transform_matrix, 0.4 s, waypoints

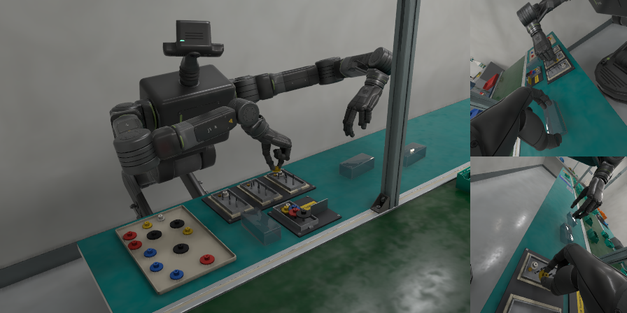R 451 98 64, 0 0 -100, 17 99 0, 0, tips 15 36 125, 16 58 126, 7 44 68, -10 41 60, -21 40 55. L 502 381 121, 0 0 -100, -17 99 0, 59, tips 15 -10 125, 24 -84 125, 6 -84 125, -10 -40 66, -21 -39 60. Base. Camera 1400 -604 661, -78 46 -43, 54 84 -7
right matrix: -0.986 0.168 -0.003 0.451 0.168 0.986 -0.004 0.098 0.002 -0.004 -1.000 0.064; gripper: 0.000; thumb: 0.015 0.036 0.125; index: 0.016 0.058 0.126; middle: 0.007 0.044 0.068; ring: -0.010 0.041 0.060; little: -0.021 0.040 0.055
left matrix: -0.986 -0.169 -0.001 0.502 -0.169 0.986 -0.004 0.381 0.001 -0.004 -1.000 0.121; gripper: 0.059; thumb: 0.015 -0.010 0.125; index: 0.024 -0.084 0.125; middle: 0.006 -0.084 0.125; ring: -0.010 -0.040 0.066; little: -0.021 -0.039 0.060
base: 0.000 0.000 0.000

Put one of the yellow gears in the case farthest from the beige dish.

right matrix: -0.986 0.168 -0.002 0.445 0.168 0.986 0.000 0.113 0.002 0.000 -1.000 0.053; thumb: 0.015 0.041 0.123; index: 0.017 0.053 0.124; middle: 0.006 0.044 0.068; little: -0.021 0.039 0.055
left matrix: -0.986 -0.169 0.000 0.502 -0.169 0.986 -0.004 0.380 0.001 -0.004 -1.000 0.121; gripper: 0.060; thumb: 0.015 -0.009 0.125
